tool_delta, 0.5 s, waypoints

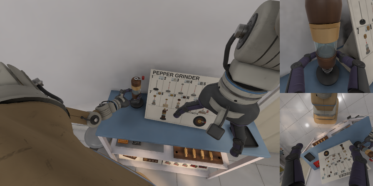R 156 307 141, 0 100 0, -75 0 66, 126, tips 0 -74 146, 0 74 147. L -25 608 522, 64 26 72, 75 1 -66, 47, tips 0 32 145, 0 -32 146. Base. Head 41 49. Camera 713, 0 76 65, 100 0 0

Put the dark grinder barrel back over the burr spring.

R500500500 L482500505500500500486t500470489i500543481 B500500500
